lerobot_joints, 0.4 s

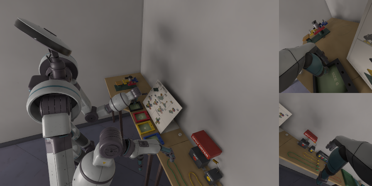R joints 1 43 55 141 50 -97 3, 395 -574 386, 27 -26 -93, 95 -11 30, 119, tips 21 -14 152, 30 130 154, 6 130 155. L joints 22 -8 -8 106 -49 -115 74, 574 208 22, -1 1 -100, -3 -100 -1, 8, tips 21 -45 154, 34 -73 155, 9 -73 155. Torso joints 555. Base. Camera 200 -827 1019, 30 72 -62, 93 -36 3
{"right_j1.pos": 0.6, "right_j2.pos": 43.5, "right_j3.pos": 54.9, "right_j4.pos": 140.8, "right_j5.pos": 50.1, "right_j6.pos": -96.7, "right_j7.pos": 3.3, "right_grip.pos": 100, "right_thumb_x.pos": 21.3, "right_thumb_y.pos": -13.6, "right_thumb_z.pos": 151.9, "right_index_x.pos": 29.9, "right_index_y.pos": 129.6, "right_index_z.pos": 153.6, "right_middle_x.pos": 5.7, "right_middle_y.pos": 130.3, "right_middle_z.pos": 154.5, "left_j1.pos": 22.1, "left_j2.pos": -8.1, "left_j3.pos": -8.0, "left_j4.pos": 105.9, "left_j5.pos": -49.2, "left_j6.pos": -115.2, "left_j7.pos": 74.3, "left_grip.pos": 7, "left_thumb_x.pos": 21.3, "left_thumb_y.pos": -44.8, "left_thumb_z.pos": 153.6, "left_index_x.pos": 33.7, "left_index_y.pos": -73.2, "left_index_z.pos": 155.1, "left_middle_x.pos": 9.3, "left_middle_y.pos": -73.4, "left_middle_z.pos": 154.7, "t1.pos": 554.6, "forward.pos": 0.0, "left.pos": 0.0, "turn_left.pos": 0.0}

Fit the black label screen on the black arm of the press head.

{"right_j1.pos": 0.6, "right_j2.pos": 43.4, "right_j3.pos": 55.0, "right_j4.pos": 140.8, "right_j5.pos": 50.1, "right_j6.pos": -96.7, "right_j7.pos": 3.2, "right_grip.pos": 100, "right_thumb_x.pos": 21.2, "right_thumb_y.pos": -13.5, "right_thumb_z.pos": 151.9, "right_index_x.pos": 30.0, "right_index_y.pos": 129.5, "right_index_z.pos": 153.6, "right_middle_x.pos": 5.7, "right_middle_y.pos": 130.2, "right_middle_z.pos": 154.5, "left_j1.pos": 22.2, "left_j2.pos": -8.7, "left_j3.pos": -7.8, "left_j4.pos": 106.2, "left_j5.pos": -50.1, "left_j6.pos": -115.2, "left_j7.pos": 73.5, "left_grip.pos": 0, "left_thumb_x.pos": 25.2, "left_thumb_y.pos": -75.6, "left_thumb_z.pos": 141.3, "left_index_x.pos": 30.6, "left_index_y.pos": -55.7, "left_index_z.pos": 149.1, "left_middle_x.pos": 8.1, "left_middle_y.pos": -57.5, "left_middle_z.pos": 147.4, "t1.pos": 554.9, "forward.pos": -0.1, "left.pos": -0.1, "turn_left.pos": 0.0}
